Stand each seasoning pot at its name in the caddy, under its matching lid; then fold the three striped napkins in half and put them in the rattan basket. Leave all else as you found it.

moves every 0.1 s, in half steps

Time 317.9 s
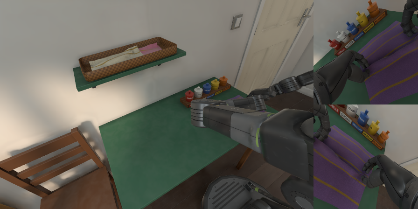C541 R636664419495600498448499585014t516534623i523564624m506562624r490540563l478539558e715572384 L594664397504600503539501408006t516460621i523439623m506439623r491460563l479461557e531595341

Rt500500501i500500501m500501501r500500502 L498504499t499505502m500498502l500500502
Rt500505499i500497500m500498500r500501498l500501498 Lt500497500i500501500m500502500r499499498l500500498
R501506498t501507498i500495499m500496499r500500497l501501497 Lt500495498i500504499m500503499r500500497
Rt501509498i499494499m500495499r500500497 Lr500500497l501500497
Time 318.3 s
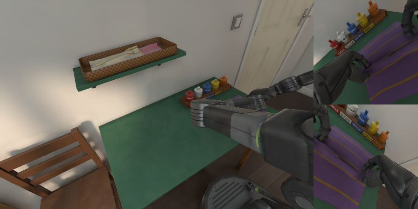C541 R636664419495600498448499585011t516537622i524565625m506562624r491540563l479540557e715572384 L594664397504600503539501408011t516465623i523438625m506439624r490459563l479461557e531595341

Rt501511496i499492498m500494498r500500497l501501498 Lt501492498i499504499m500504499r500500497l501499498
Rt501513495i499490497m500494498l500500498 Lt501491498i499505499m499504499r500500497l501499498
Rt501514494i498488496m499493497r499500497l500500498 Lt502484494i498509497m499508497r500500497l500500498
Rt501512495i498489497m499493497r499500497l500500498 Lt502484493i498511497m499509497r500500497l500500498
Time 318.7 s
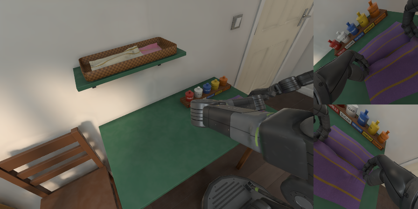C541 R636664419495600498448499585000t517547619i523560624m506556622r490540560l479540554e715572384 L593664398504600504540502408000t517454620i523441624m506444622r490460560l479460555e531595341

R501506496t501513494i498488496m499492497l500501498 Lt502484492i498512496m500509496l500500498
R501506496t501514493m500492497r500501498l500501498 L498506495r500499498l500499498
Rt502515493i498487496m500492497l500501498 Lt501484492i498514495m500508496
Rm500492497r500501499 Ll500499499
Ri498486495r500501499 Lt501483492r499499499l500499499
Rt502516492i499485495m500491496r500502499 Lm499509496
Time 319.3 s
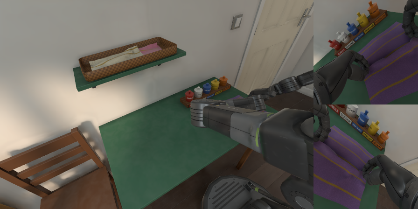C541 R636664419495600498448499585000t517548620i522559625m505554623r490541557l478542551e715572384 L594664398504600504540502408000t517453620i523441624m506446622r490459557l478459552e531595341

R501506496 Li498515495r499499499
Rt501517492m500491496 Lm500509496r500499499
Lt501482491
Rt501518491i497485494m499491495 Li498515494m500509496
Rm499490495
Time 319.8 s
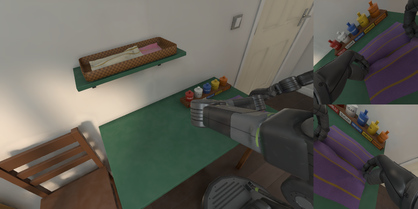C541 R636664419495600499448499585000t518549620i524559625m506553623r490543556l478542551e715572384 L593664397504600504540502408000t517453621i524442625m506447623r490457556l478458551e531595341

R500506496 Lt501481490i497516494
hold
R500504496 L502506494
R500500494 L501502492
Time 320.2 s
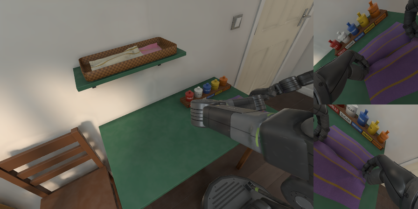C541 R636664419495600498448499585000t518549620i525559625m506552623r490543556l478542551e715572384 L593664397504600504540502408000t517453621i523442625m505448623r490457556l478458551e531595341

R501496492498502499500 L502498490496502499500m500509495
R501492492i496485494 L501494492
R500488494498502499500 L502490494498502499500
R500486494i496485494 L502486494498502499500t501480490
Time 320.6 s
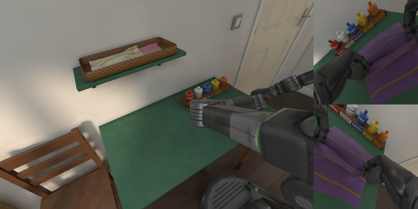C541 R637663417495600497449500586000t518549620i524558625m506551622r490543556l478542551e716572384 L594663396505600502539500408000t517454621i523442625m505448623r490457556l478458551e530595341

R500484494t501518491 L500486494498502499500
R500486494501502498500 L500486496498502499500
R500488496i497484494 L500488496
R500490496m499491496 L501490496
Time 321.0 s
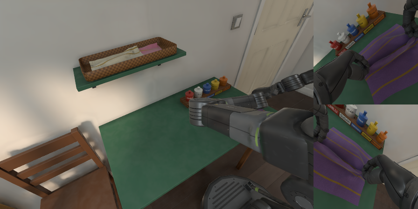C541 R637661416496600497450501586000t518550620i524559625m506551623r490543556l478542551e717570383 L594661395505600501538499407000t517453621i523442625m505448623r490457556l478458551e530594341

R500492496 L501494496
R500494496t501519490i497483493m500491495 L501494496
R500494496 L500494496500502500500
L499496497
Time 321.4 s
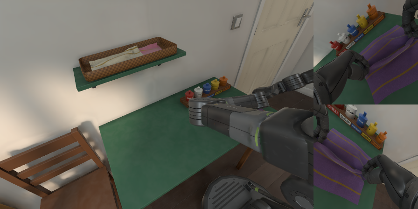C541 R637660416496600497450501586000t518549621i524559626m505550623r490543556l478542551e717570383 L594660395505600501537499407000t517453621i523442625m505448623r490457556l478458551e529593341

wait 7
Li497516494
hold
hold
Li498517493m500509495
Lt502480490
Lm500510495
hold
Lt501479489
Li496517493
hold
hold
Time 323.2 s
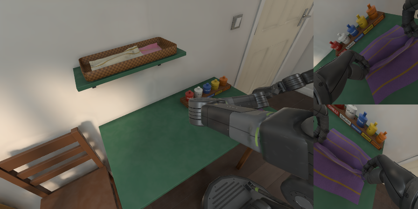C541 R637660416496600497450501586000t518549621i524559626m506550623r490543556l478542551e717570383 L595660395505600501537499407000t518453621i524442626m506449623r490457556l478458551e529593341

R500494500 L498494499
R500490500499500502500 L498490499
R497482501 L498482499
R497476501 L497476501501498498500
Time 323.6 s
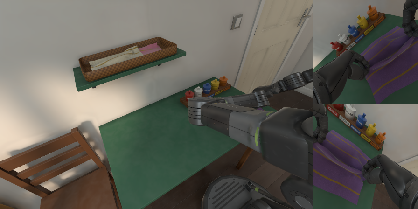C541 R637658416495600497450500586000t518549621i524559626m506550623r490543556l478542551e718569382 L594658395505600501537499407000t518453621i524442626m506449623r490457556l478458551e529593341

R497470503499500502500 L497470501
R497466503 L497466503503498499500e495480509
R499464504499500502500 L497464503
R499466504 L497466501
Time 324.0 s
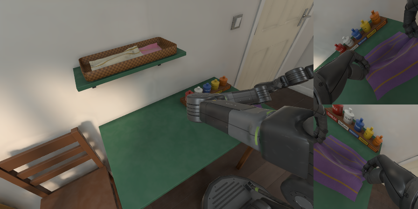C541 R637651417494600496450500586000t518549621i524559626m506550623r490543556l478542551e720566381 L594651396506600502538500408000t518453621i524442626m506449623r490457556l478458551e527589343

R497470503499500502500 L497470501501500498500
R497476501 L498476499
R497482501 L496482500501498498500
R498486499 L497488501
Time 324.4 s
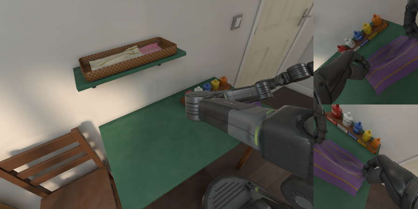C541 R637647418493600496450500587000t518549621i524559626m506550623r490543556l478542551e721564380 L594647396507600503538500408000t518453621i524442626m506449623r490457556l478458551e526588343

R498492499499498502500 L498492499
hold
R498498499500500500500
hold
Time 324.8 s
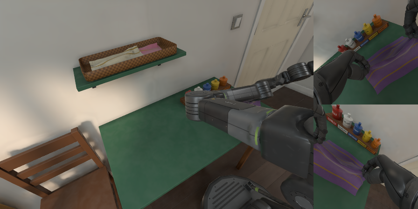C541 R636646418493600496449500586000t518549621i524559626m506550623r490543556l478542551e721564380 L594646396507600503539500408000t518453621i524442626m506449623r490457556l478458551e526587343

hold
hold
R499490497 L498490499
R499480497 L496480499
R498466499 L494466498
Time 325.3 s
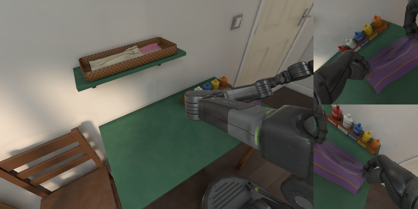C541 R636646418493600496449500586000t518549621i524559626m506550623r490543556l478542551e721563380 L594645396507600503539500408000t518453621i524442626m506449623r490457556l478458551e526587343

R497454501 L494456498
R494442500500498500500 L493442497e490468509
R490436498 L489436496e488462508
R484432498502498501500 L482432496502500501500m499510495e483462506
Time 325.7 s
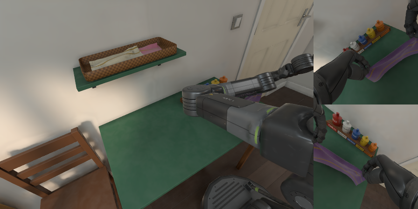C541 R635635418493600496449500586000t518549621i524559626m506550623r490543556l478542551e723560378 L592634396507600503539500408000t518453621i524442626m506449623r490457556l478458551e523581344

R479434499 L476436495504498501500e480466501
R472436496504500501500 L470436495504498501500
R467438496504500501500 L468438494504498501500
R463442495506500502500 L466442494504498501500
